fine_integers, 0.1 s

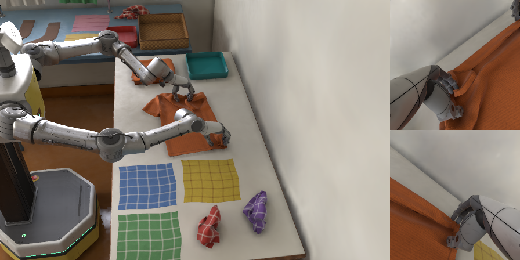R 909 -186 28, 23 1 -97, 97 5 23, 40, tips 14 23 134, 25 79 135, 6 79 136, -11 79 132. L 794 144 25, 7 0 -100, -100 -5 -7, 40, tips 14 -23 134, 25 -79 135, 6 -78 135, -11 -79 131. Base. Camera 592 -1452 1288, 12 73 -68, 99 -15 2
90916,-18648,2786,20390,21560,2549,3980,1401,2269,13387,2497,7860,13535,625,7878,13558,-1128,7890,13154,79416,14448,2509,-22455,21282,-707,3954,1405,-2303,13406,2513,-7908,13528,648,-7846,13528,-1123,-7930,13113,0,0,0

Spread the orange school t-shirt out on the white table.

90641,-18751,2755,20403,21566,2547,3969,1379,2319,13365,2471,7844,13574,629,7870,13562,-1125,7840,13153,79205,14425,2502,-22456,21290,-698,3961,1343,-2242,13410,2511,-7878,13527,653,-7862,13529,-1119,-7933,13108,-2,2,0
